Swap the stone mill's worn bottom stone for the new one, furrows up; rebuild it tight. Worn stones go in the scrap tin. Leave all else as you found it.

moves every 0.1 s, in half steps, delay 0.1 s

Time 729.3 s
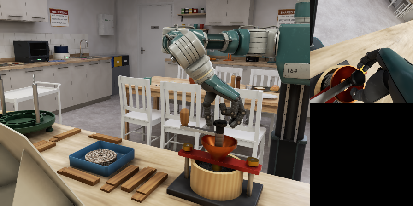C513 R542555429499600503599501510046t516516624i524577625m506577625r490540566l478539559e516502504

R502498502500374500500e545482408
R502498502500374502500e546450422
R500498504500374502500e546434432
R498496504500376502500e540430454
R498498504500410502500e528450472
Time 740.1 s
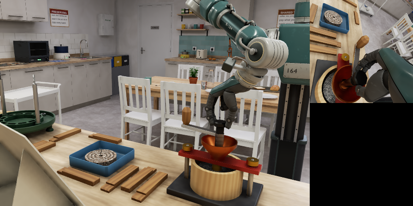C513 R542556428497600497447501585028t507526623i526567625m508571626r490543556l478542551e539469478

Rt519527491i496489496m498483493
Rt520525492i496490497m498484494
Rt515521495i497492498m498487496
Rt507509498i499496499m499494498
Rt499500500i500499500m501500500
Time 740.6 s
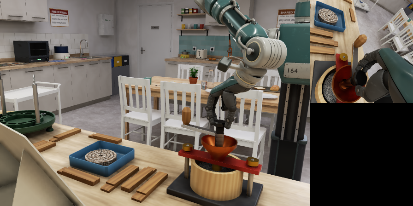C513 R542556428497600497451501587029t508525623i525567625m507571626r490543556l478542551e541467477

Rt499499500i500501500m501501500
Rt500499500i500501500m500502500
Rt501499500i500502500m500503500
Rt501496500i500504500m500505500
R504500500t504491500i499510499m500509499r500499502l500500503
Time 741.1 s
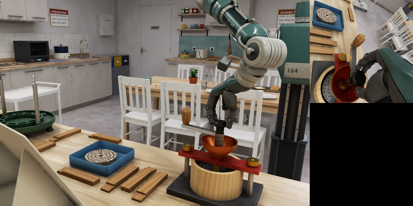C513 R542555429497600498452501588034t507522624i526570625m507573626r490543556l478542551e541467477

Rt505492501i498510500m499506500r500498506l501498505
Rt505495501i498506500m499502500r500498504l501497505
Rt504499500r500498506l501498504
Rr500499505l500500503
Rl500500502
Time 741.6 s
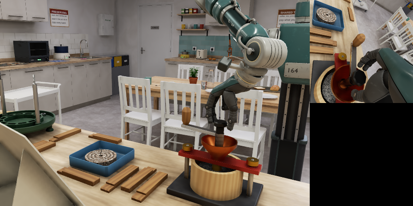C513 R542555429498600498452501588051t513514624i524580625m507580626r490541561l479539556e541467477

Rt501500500l500500502
Rr500500501
Rr500500501
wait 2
R504486502
R504468502
R506446508
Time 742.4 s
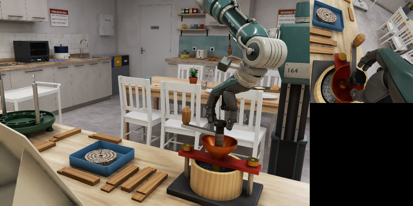C513 R542555429498600498452501588050t515514624i524580625m507579626r490540566l478539559e541467477

R510430514
R520424530e506452536
R530428546e516438542
R534434556e526430546
R534440556e530434546
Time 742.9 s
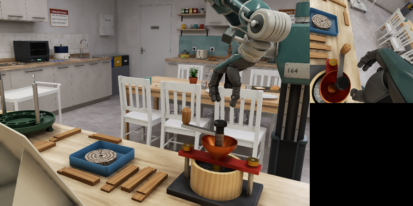C513 R545539434498600497452501588050t515514624i524580625m507579626r490540566l478539559e542456485

R528452544e526450536
R522466530e518468526
R512482516e508484512
hold
hold
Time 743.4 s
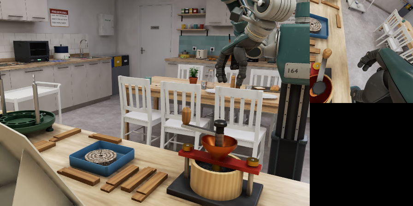C513 R551528444497600497452501588050t515514624i524580625m507579626r490540566l478539559e548444494

hold
hold
hold
hold
hold
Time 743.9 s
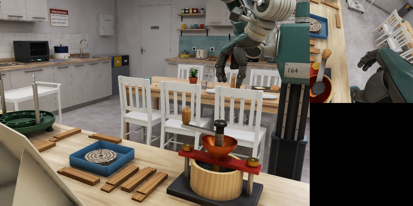C513 R551528444497600498452501588050t515514624i524580625m507579626r490540566l478539559e548444494

hold
hold
hold
hold
hold
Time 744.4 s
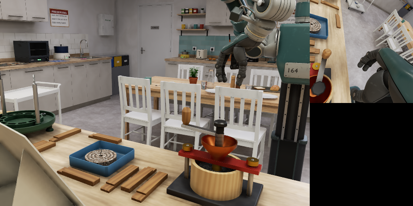C513 R551528444497600498452501588050t515514624i524580625m507579626r490540566l478539559e548444494

done
